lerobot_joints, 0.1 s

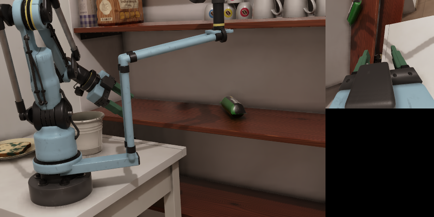R joints 12 -15 129 -49 75 124, 246 -212 90, 10 -76 -64, -74 36 -56, 63. Camera -1015 -71 380, 95 -20 -24, -21 -97 -6
{"j1.pos": 12.2, "j2.pos": -15.3, "j3.pos": 128.9, "j4.pos": -48.8, "j5.pos": 74.7, "j6.pos": 123.6, "grip.pos": 67}

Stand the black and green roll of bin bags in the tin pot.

{"j1.pos": 24.5, "j2.pos": -8.3, "j3.pos": 130.7, "j4.pos": -45.3, "j5.pos": 66.7, "j6.pos": 123.6, "grip.pos": 67}
